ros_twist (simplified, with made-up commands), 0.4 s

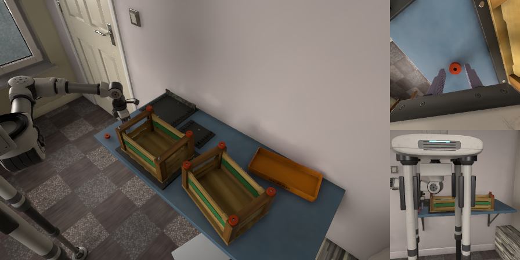R 682 147 24, 0 0 -100, -28 -96 0, 46. Base. Camera 243 -721 873, 54 46 -70, 65 -76 1

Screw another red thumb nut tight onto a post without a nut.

twist: {linear: {x: 0.000, y: 0.000, z: -0.028}, angular: {x: 0.00, y: 0.00, z: 0.00}}
gripper: {position: 0.046}
cmd_vel: {linear: {x: 0.000, y: 0.000}, angular: {z: 0.000}}
